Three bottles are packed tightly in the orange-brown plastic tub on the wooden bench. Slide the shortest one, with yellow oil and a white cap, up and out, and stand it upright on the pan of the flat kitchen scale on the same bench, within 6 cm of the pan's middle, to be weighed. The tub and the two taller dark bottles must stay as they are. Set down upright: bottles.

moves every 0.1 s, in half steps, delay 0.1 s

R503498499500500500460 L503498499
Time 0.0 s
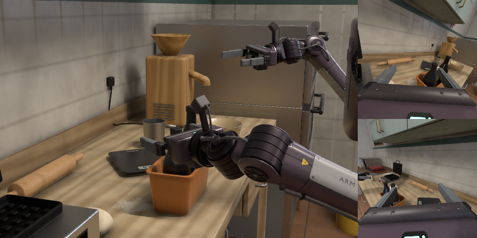C514 R541541613408507462461489592110e655588620 L494569490450507586585489551110e599588421

R498500495499502497460
R489502489500506496460
R477506477498510490500
R465510466496518483460
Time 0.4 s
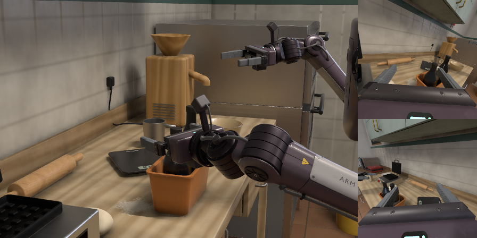C514 R539542612407509465464491593094e654587621 L494568490449507586585489551110e599588421

R457514452496522479460
R455514442495524476464
R460514444495524476500
R472510453495522481500e434438559
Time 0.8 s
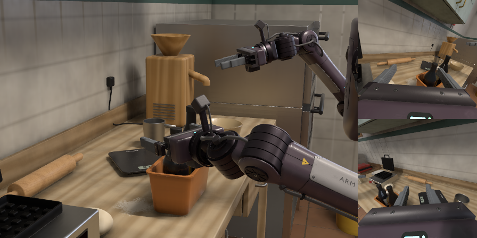C514 R529545601405524479479499598038e647581630 L494569490449507586585489551110e599588421

R478510458494518482500e419450542
R481510462496516483500e403458529
R482508464497516486500
R485506463497514486500
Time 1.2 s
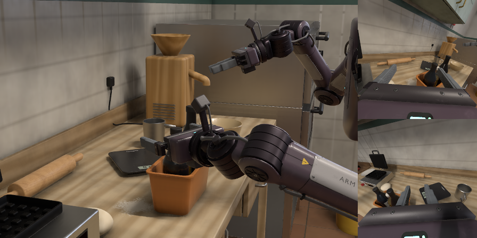C514 R522548591407537493495505600037e624567641 L494569490449507586585489551110e599588421

R486506462497512486500e399436508
R488502462498510488500e423404518
R493502471498510490500e448388520
R494504474496510490500e459382515
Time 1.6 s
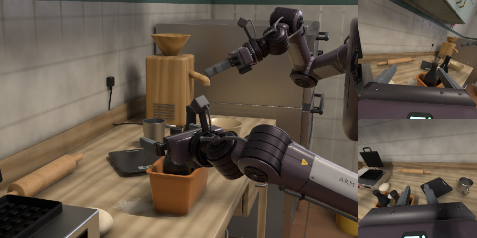C514 R519549584410544499502506600037e609555643 L493569490449507586585489551110e600588421

R495506476496510490500e464380502 L504498502
R493504475498508490500e464388493
R492504473498510488500e462388477
R491508464497512486500e453376456
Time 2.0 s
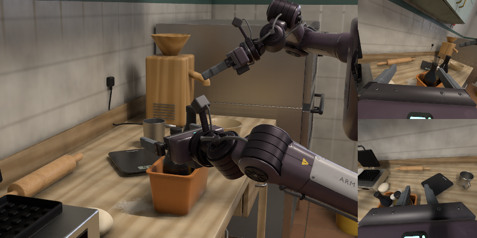C514 R517551578414551505511508599037e601529643 L494569490449507586585489551110e599588421

R489510459496516483500e448376437
R487510453497518481500e447390419
R485512444496522479500e443400398
R486514436495526476500e444412381
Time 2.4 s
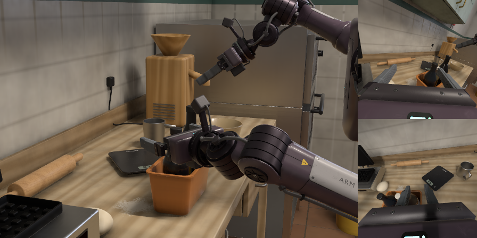C514 R514553569423562514524509597037e590503630 L493569490449507586585489551110e599588421

R486516429495526476500e450434375
R487520427494526474500e458456378
R486522429494526474500e466470379
R489524433493524475500e476478381
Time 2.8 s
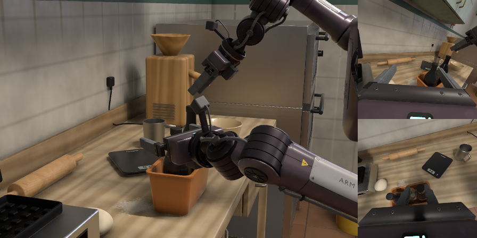C514 R509558553441576525545506589037e579488603 L493569490449507586585489551110e599588421

R491526438494522478500e485486392
R493522449494518482500e490494405
R496516468496512488500e495500435
R499510482497508492500e497504460
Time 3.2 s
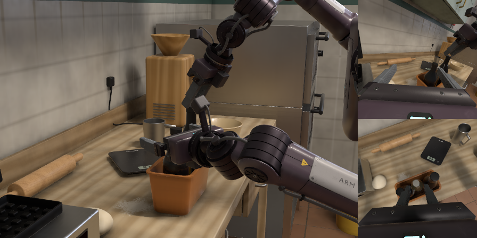C514 R507563540458585531559500580037e575484579 L493569490449507586585489551110e600588421

hold
hold
R504498502
hold
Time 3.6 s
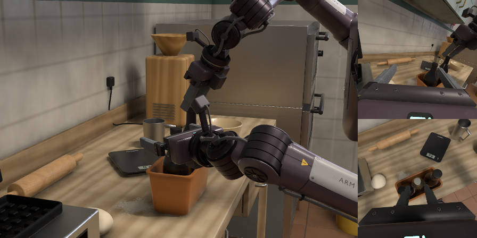C514 R506564538461587531562500579037e575484575 L493569490449507586585489551110e599588421

hold
hold
hold
R505498504
hold
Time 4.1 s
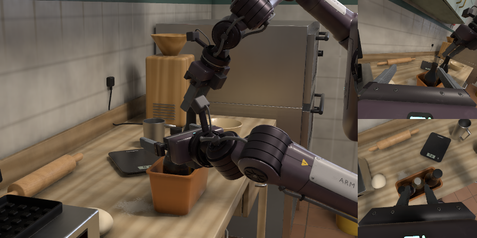C514 R506564538461587531561500579037e575484575 L493569490449507586585489551110e599588421

hold
hold
R501508503
R496520505e498502488
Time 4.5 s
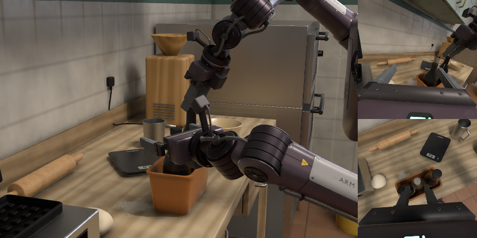C514 R506564538461587531561500579037e575484575 L493569490450507586585489551110e599588421

R492536510e496504483
R488550512e487518490
R486560514
R483558515
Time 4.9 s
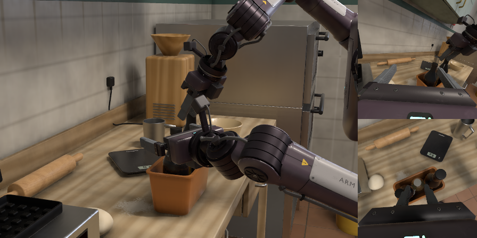C514 R504574540461587531561500579037e573487574 L494569490449507586585489551110e599588421

R488548514
R491538511
R494530508
R497524507
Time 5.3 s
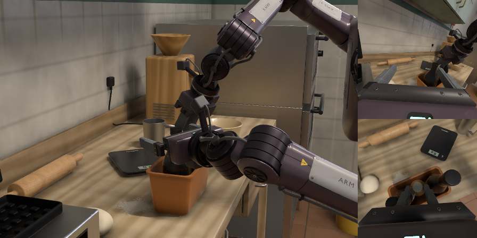C514 R500583543461587531562500579037e570492574 L493569490449507586585489551110e599588421

R497518507
R498512506
hold
R504500502
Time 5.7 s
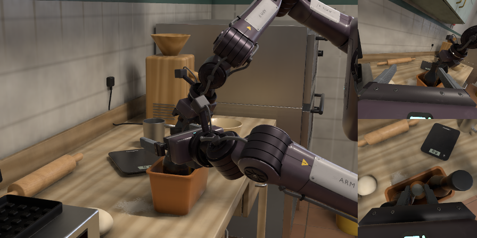C514 R499588544461587531561500579037e568494574 L493569490449507586585489551110e600588421

R504498502500500500463
R504498502
hold
hold
hold
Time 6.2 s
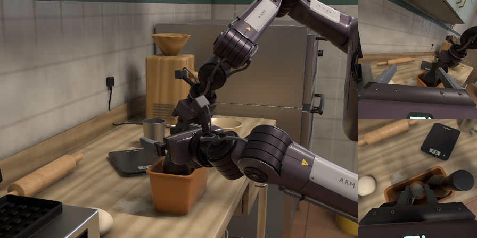C514 R499588544461587531561500579037e568494574 L493569490449507586585489551110e600588421

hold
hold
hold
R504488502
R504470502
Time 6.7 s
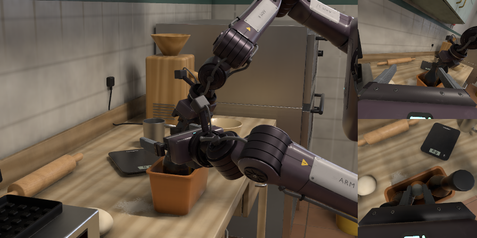C514 R499588544461587531561500579027e568494574 L493569490449507586585489551110e599588421

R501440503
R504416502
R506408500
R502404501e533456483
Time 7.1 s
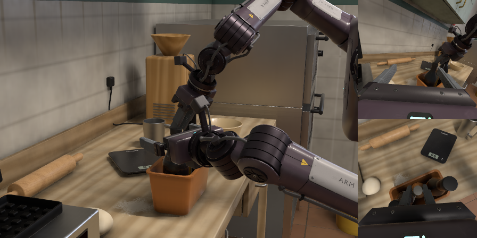C514 R499577544461587531561500579025e571489575 L493569490450507586585489551110e600588421

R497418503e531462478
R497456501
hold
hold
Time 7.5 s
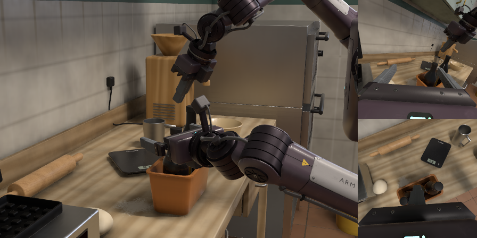C514 R499561544461587531561500579000e577481573 L494569490450507586585489551110e599588421

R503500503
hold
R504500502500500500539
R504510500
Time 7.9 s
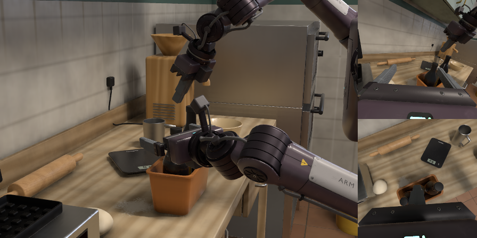C514 R498561544461587531561500579000e577482573 L493569490449507586585489551110e599588421

R506526500
R506546502
R507558505499500502500
R506548502
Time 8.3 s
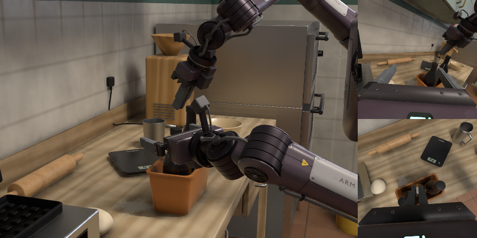C514 R499569544461587531561500579020e574485574 L493569490449507586585489551110e599588421

R506530502
R506512500
hold
hold
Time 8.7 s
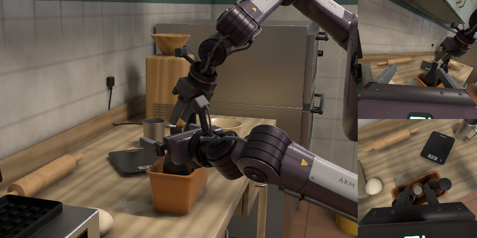C514 R499575544461587531561500579039e573487574 L493569490449507586585489551110e599588421

hold
R502510501
R502524501
R502536501
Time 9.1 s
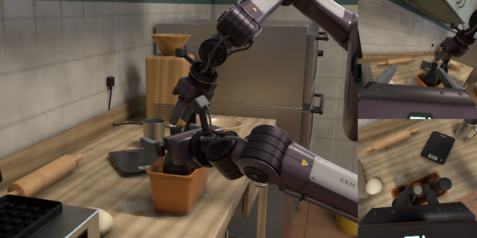C514 R499575544460587531561500579039e573487574 L494569490449507586585489551110e599588421

R503542503
R503540503
R504534502
R502522501
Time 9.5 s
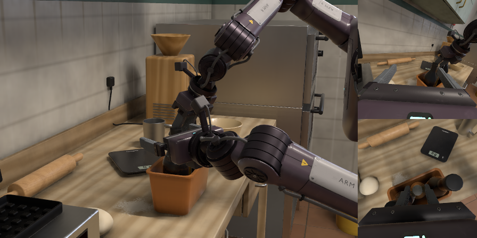C514 R499585544461587531561500579039e569493574 L493569490449507586585489551110e599588421

R502514501
R504506502
hold
hold
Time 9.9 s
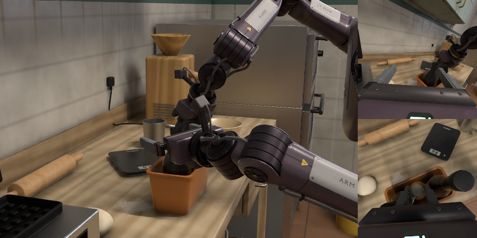C514 R499588544460587531561500579039e569494574 L493569490449507586585489551110e599588421

R504498502500502500461
hold
R502500501
hold
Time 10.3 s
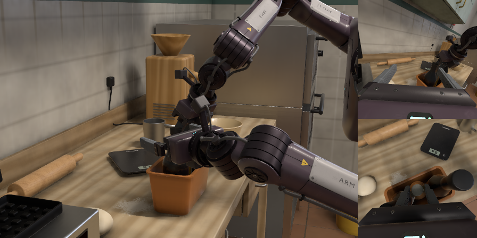C514 R499588544461587531562500578027e569494573 L493569490449507586585489551110e599588421

hold
hold
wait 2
R504488502e505492493
R504472502
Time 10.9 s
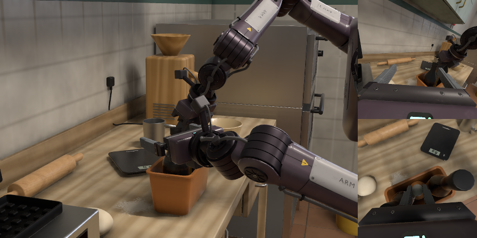C514 R499588544461587531562500578027e569493573 L493569490449507586585489551110e599588421

R502440501
R504414500
R504398502
R504396502
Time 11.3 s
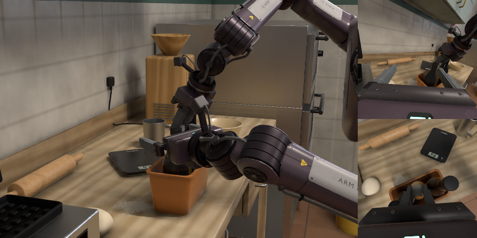C514 R499577544461587531562500578027e572488574 L493569490450507586585489551110e600588421

R497402503
R486410503
R468428508
R454448517501498503500e486518486
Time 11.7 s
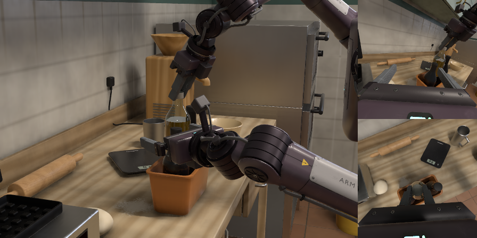C514 R497554544461587531562500578027e578481571 L494569490450507586585489551110e599588421

R446472540e482522497
R447490564e490512504
R456500584499498502500e493508523
R466508592499496502500
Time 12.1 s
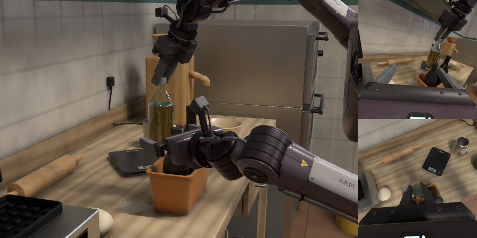C514 R485550552461587531561500579027e576484572 L493569490449507586585489551110e599588421

R472514597502494501500
R477518597502494501500
R479520595500494500500
R479520595500494500500
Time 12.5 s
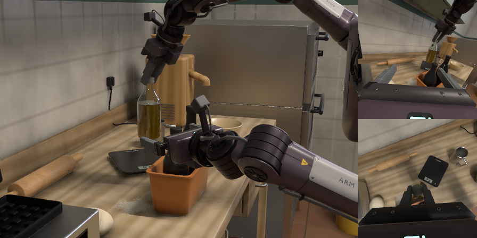C514 R478554573459586530558500581027e575486583 L493569490450507586585489551110e600588421

R481518596500494500500e489532556
R482520594500494500500e488542560
R484526595499494502500e490542554
R483530593499494502500e492544544
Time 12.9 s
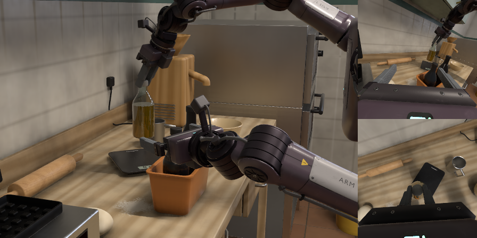C514 R472559594458587527554500584027e573492597 L493569490449507586585489551110e600588421

R484536589500494500500e488548534
R485542583
R490548565e487550521
R495548543499498502500
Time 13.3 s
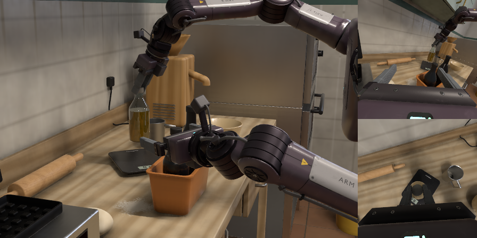C514 R468569614457587526551500586027e572501606 L493569490449507586585489551110e600588421

R500540522
R503522508
R506506500
hold
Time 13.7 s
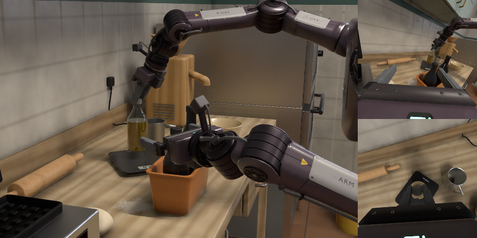C514 R466578620457587525550500587027e571507609 L493569490450507586585489551110e600588421

R504496500
hold
R504498500
R506504500
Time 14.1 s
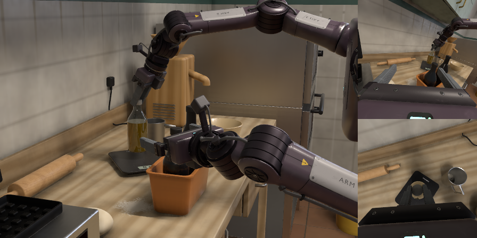C514 R466579620457587525550500587027e571508609 L493569490449507586585489551110e600588421

R506514500
R506520500
R504522500
R504516502
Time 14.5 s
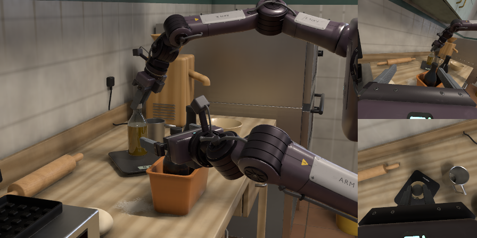C514 R466582620457587525550500586027e571509610 L493569490449507586585489551110e600588421

R504508500
R506502500
hold
hold
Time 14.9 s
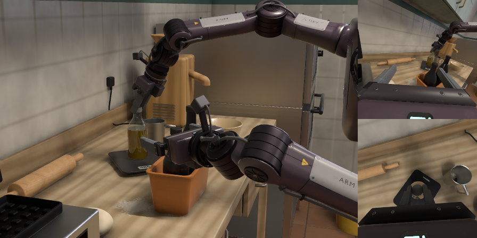C514 R466585620456586525550500587027e570511610 L494569490450507586585489551110e600588421

hold
R504506502501500498519
hold
hold
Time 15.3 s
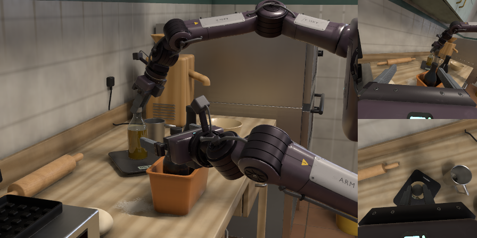C514 R466585620456586525550500586027e570511610 L493569490449507586585489551110e600588421

hold
hold
hold
hold
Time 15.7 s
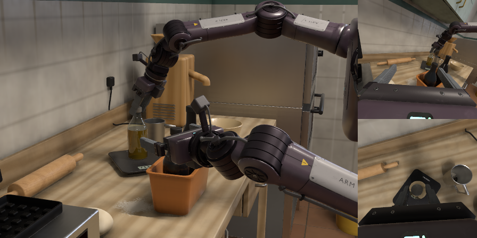C514 R466586620457587525550500586046e570511610 L493569490449507586585489551110e600588421

hold
R506492500499500502534
R509484499
R517468496
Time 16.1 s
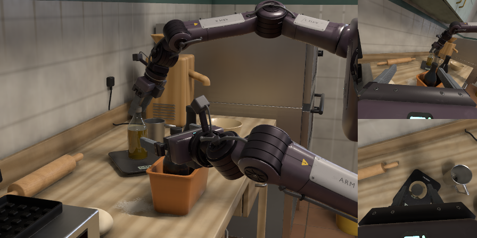C514 R466585620457587525550500587060e570511610 L493569490450507586585489551110e600588421

R526450489496498498500
R539434484493498497500
R552428480489496495500
R555434482484494496500
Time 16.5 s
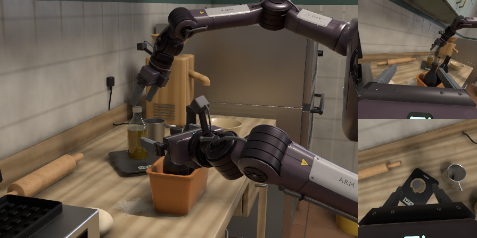C514 R471575618457587522549502587080e575504614 L493569490450507586585489551110e600588421

R552448485486494496500
R541464489491496496500
R529476493493498497500
R518488494
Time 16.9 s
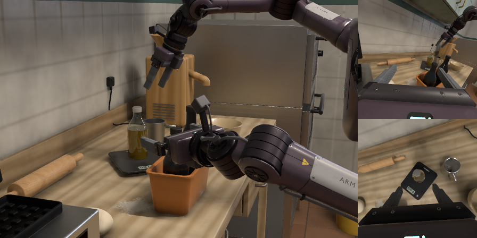C514 R482563614459590512546509588080e584497621 L494569490450507586585489551110e600588421

hold
hold
hold
hold
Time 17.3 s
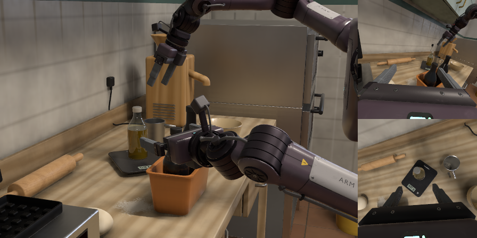C514 R483562613459591511546510588080e585497622 L493569490450507586585489551110e599588421

hold
hold
hold
hold
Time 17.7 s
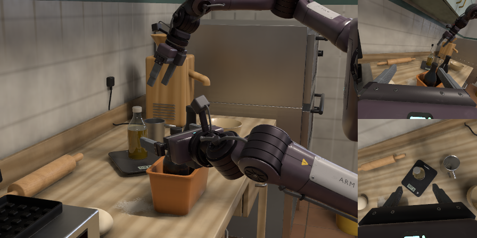C514 R483562613459591511546510588080e585497622 L493569490450507586585489551110e600588421

hold
hold
hold
hold
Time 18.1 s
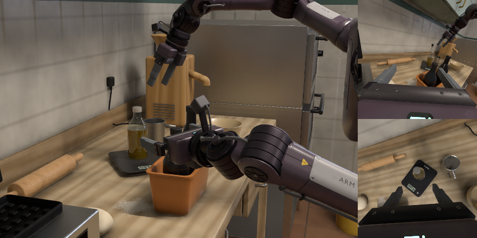C514 R483562613459591511546510588080e585497622 L493569490450507586585489551110e600588421

done
